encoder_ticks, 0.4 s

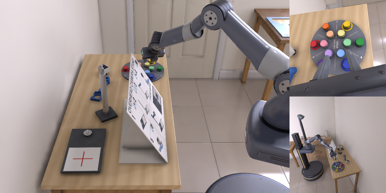R joints 21 69 51 140 -32 64, 710 -330 120, 38 -51 -78, -82 -58 -2, 40. Torso joints 518. Base. Camera 263 974 898, 27 -75 -60, -94 -34 0
2287,2838,2627,3639,1689,2774,40,518,0,0,2048

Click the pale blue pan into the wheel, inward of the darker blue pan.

2276,2785,2678,3633,1679,2785,40,518,0,0,2048
